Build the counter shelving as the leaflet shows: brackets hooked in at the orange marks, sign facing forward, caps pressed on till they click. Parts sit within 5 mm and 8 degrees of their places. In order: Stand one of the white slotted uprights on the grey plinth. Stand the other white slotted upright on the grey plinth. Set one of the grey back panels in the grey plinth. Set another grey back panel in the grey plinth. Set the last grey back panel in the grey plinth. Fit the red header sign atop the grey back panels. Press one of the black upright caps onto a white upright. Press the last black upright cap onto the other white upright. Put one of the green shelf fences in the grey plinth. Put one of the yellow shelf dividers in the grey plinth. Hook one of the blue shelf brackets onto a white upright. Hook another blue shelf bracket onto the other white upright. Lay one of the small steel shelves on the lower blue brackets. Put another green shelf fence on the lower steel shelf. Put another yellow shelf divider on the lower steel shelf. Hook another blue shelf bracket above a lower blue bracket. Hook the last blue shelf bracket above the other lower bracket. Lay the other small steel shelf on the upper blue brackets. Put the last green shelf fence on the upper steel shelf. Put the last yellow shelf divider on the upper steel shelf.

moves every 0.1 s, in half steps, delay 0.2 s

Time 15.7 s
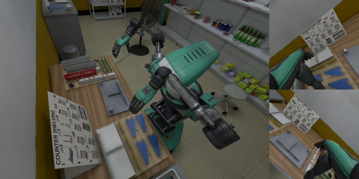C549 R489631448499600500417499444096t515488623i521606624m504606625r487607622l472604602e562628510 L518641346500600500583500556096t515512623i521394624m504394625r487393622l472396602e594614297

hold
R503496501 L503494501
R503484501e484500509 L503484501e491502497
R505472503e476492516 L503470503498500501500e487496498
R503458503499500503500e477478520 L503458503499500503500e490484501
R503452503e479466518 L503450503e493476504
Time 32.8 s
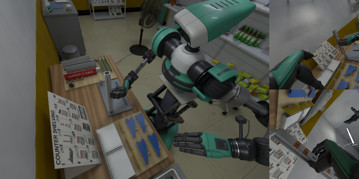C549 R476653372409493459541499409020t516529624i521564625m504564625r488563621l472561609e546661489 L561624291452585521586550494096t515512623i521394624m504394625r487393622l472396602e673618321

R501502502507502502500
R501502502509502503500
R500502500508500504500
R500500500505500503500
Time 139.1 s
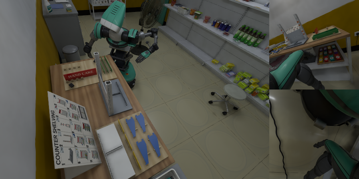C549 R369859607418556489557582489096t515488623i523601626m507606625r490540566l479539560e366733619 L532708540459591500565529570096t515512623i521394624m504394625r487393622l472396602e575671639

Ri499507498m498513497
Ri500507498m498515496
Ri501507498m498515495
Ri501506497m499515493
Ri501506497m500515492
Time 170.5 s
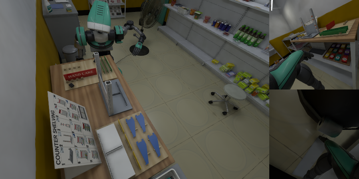C549 R342877545435557450554581523096t516488623i526643598m504653602r482645598l460623585e356745565 L516708574465591478517529594096t515512623i521394624m504394625r487393622l472396602e500671680

hold
hold
R497500499497502505500m499501499
hold
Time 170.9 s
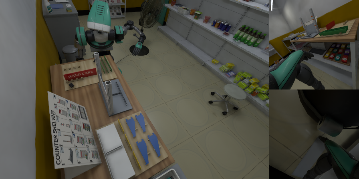C549 R342877545436559451555580524096t516488623i526643598m505653602r482645598l460623585e356745565 L516708574465591478517529594096t515512623i521394624m504394625r487393622l472396602e500671680

R497498499496500506500m498501499
R500498500494500508500
R502496499
R503494501494502508500
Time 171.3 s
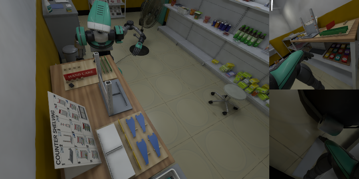C549 R342877545436559451555580524096t516488623i526643598m504654602r482645598l460623585e356745565 L516708574465591478517529594096t515512623i521394624m504394625r487393622l472396602e500671680

R503492501495502510500m499501499
R503492501495502510500m499501498
R503492501494500508500m500501499
R503494503496500506500m501499501
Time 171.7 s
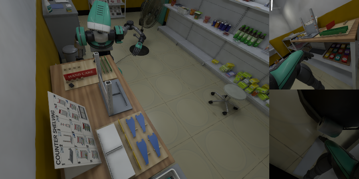C549 R342876545434556450553582522096t516488623i526643598m504655601r482645598l460623585e356745565 L516708574465591478517529594096t515512623i521394624m504394625r487393622l472396602e500671680

Rm501498502
Rm501499501
Rm500499501
hold
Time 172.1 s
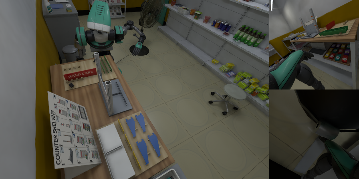C549 R343875545431552449549585520096t516488623i526643598m504654601r482645598l460623585e357745566 L516708574465591478517529594096t515512623i521394624m504394625r487393622l472396602e500671680

hold
R499500498502498499500
R499502498501496497500m501499501
R501502496503494497500
R501502497503494497500
R501502496503494497500
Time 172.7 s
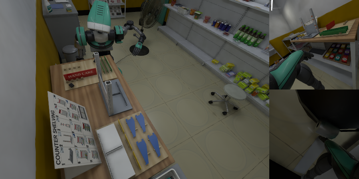C549 R343875545432553449550584521096t516488623i526643598m504653602r482645598l460623585e356745565 L516708574465591478517529594096t515512623i521394624m504394625r487393622l472396602e500671680

R501502497503494495500
R501502497503494495500m499501500
R501502497503496497500
R499504498503496497500
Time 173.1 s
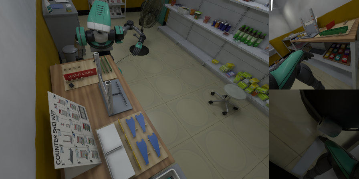C549 R343876544436555447551582525096t516488623i526643598m505653602r482645598l460623585e355745565 L516708574465591478517529594096t515512623i521394624m504394625r487393622l472396602e500671680

R499504496503496497500m500502497
R499504498503498497500m500502497
R499502498503500497500
R499502498
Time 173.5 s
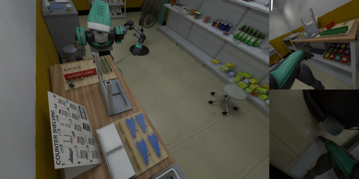C549 R343877543439558446552581528096t516488623i526643598m504654602r482645598l460623585e355745565 L516708574465591478517529594096t515512623i521394624m504394625r487393622l472396602e500671680

R497502497501500497500m500502497
R498502501501500497500
R498500501m500502497
Rm500502497
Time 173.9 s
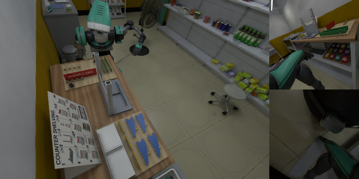C549 R343877543440560447554579530096t516488623i526643598m504653603r482645598l460623585e356745565 L516708574465591478517529594096t515512623i521394624m504394625r487393622l472396602e500671680

Rm500502497
Rm500502497
R497500499m500502497
R497500497m500502497
R494500496
R494498496m501502497
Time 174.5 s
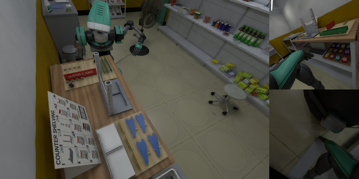C549 R343877543441561447554579530096t516488623i526643598m504652605r482645598l460623585e355745565 L516708574465591478517529594096t515512623i521394624m504394625r487393622l472396602e500671680

R494498496
R494498496499500503500m501502497
R494500496m501502497
R492498496m500502497
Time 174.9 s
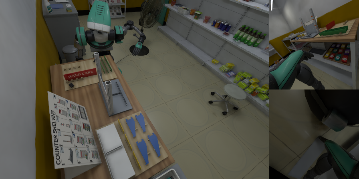C549 R342877542441561447554578530096t516488623i526643598m505653603r482645598l460623585e355745564 L516708574465591478517529594096t515512623i521394624m504394625r487393622l472396602e500671680

R494498496m500502497
Rm500502497
Rm500502497
Rm500502497
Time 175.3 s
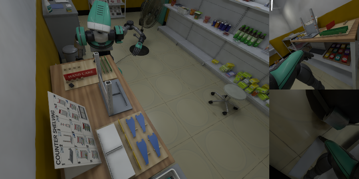C549 R341877542441561447554578530096t516488623i526643598m504655600r482645598l460623585e355745564 L516708574465591478517529594096t515512623i521394624m504394625r487393622l472396602e500671680

hold
Rm500497504
hold
hold
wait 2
